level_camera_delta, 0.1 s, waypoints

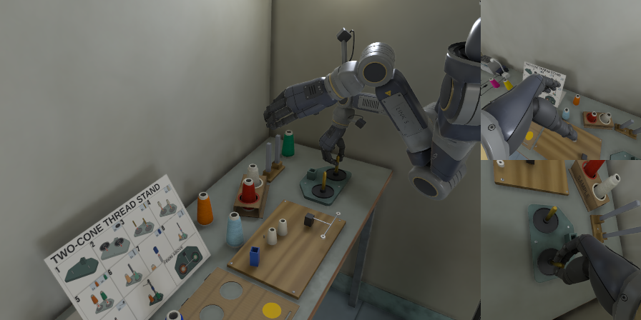R 342 795 1274, 36 93 11, -88 38 -29, 4, tips 15 36 124, 24 57 125, 6 55 125, -10 42 56, -22 41 51. L 115 412 876, -15 80 58, 98 4 19, 96, tips 15 12 123, 21 -106 124, 4 -106 125, -13 -107 122, -28 -104 102. Base. Camera 865, -1 53 85, 100 2 0

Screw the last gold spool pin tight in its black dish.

R500500498501578500496t501519493i498491497m499491496r499501499l500500500 L500500499500500500500 B500500500
